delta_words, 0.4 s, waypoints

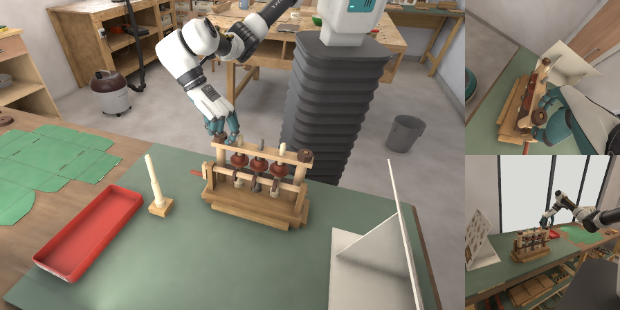R -30 378 530, 0 100 0, 84 0 -54, 42, tips 16 19 124, 24 75 125, 6 76 125, -10 42 58, -22 41 52. Base. Camera 607, 0 65 76, 100 -1 0

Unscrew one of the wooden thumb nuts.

R right 3 up 1 away 2 cw 43 open 1t499500500i500500500m500500500r500499508l501498507 B500500500
